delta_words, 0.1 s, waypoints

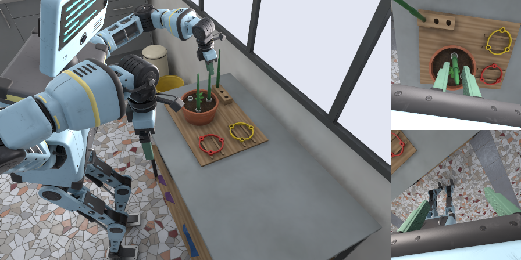R -129 551 502, 0 100 0, 6 0 -100, 110. L 61 716 1075, 17 98 5, 32 0 -95, 26. Base. Camera 986, -1 72 69, 100 1 0

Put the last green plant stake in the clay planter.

R right 0 tipaway 0 L up 40 tipaway 0 B500500500
